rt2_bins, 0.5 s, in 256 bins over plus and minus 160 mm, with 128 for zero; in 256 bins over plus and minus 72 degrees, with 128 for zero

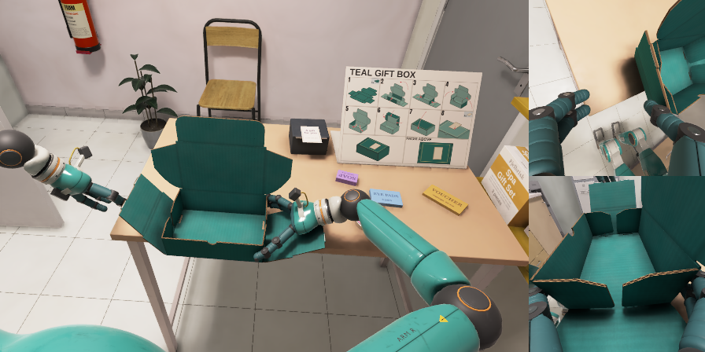R 525 -131 42, -12 90 -41, 99 12 -3, 126, tips 0 -92 135, 12 90 136, -12 88 138. L 476 212 91, 31 -47 -83, -25 -88 40, 72, tips 0 45 146, 12 -44 147, -12 -44 147. Base. Camera 6 -220 667, 74 12 -66, 19 -98 4

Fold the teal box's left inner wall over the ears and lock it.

0 128 128 128 128 128 128 0 128 128 128 128 127 128 128 128 128 128 74 150 127 136 148 109 128 128 128 128 128 128 128 128 128 128 128 128
